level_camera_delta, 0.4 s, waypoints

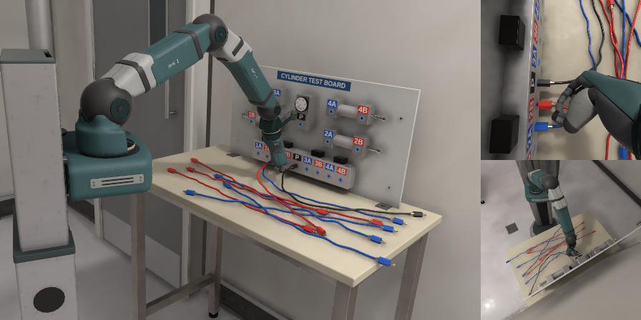R 161 497 1501, 6 66 75, 23 72 -66, 0, tips 18 37 107, 19 50 108, 6 45 62. Base. Camera 1396, 2 31 95, 100 -5 0

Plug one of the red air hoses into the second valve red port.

R518502520500500500501t503525482i506476478m500500500 B500500500
